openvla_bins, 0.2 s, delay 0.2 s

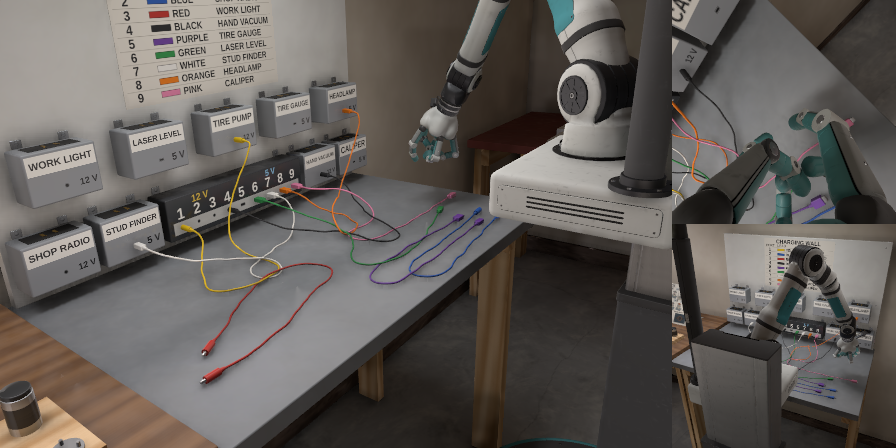R 239 -183 1555, -31 73 60, 60 65 -48, 39, tips 0 28 100, 21 -7 146, 16 22 109, -16 22 108, -21 -7 147. Base. Camera 526, -5 -93 -36

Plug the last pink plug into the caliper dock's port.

132 129 127 131 151 139 63 128 128 128 128 128 128 128 128 128 128 128 128 128 128 128 128 128 128
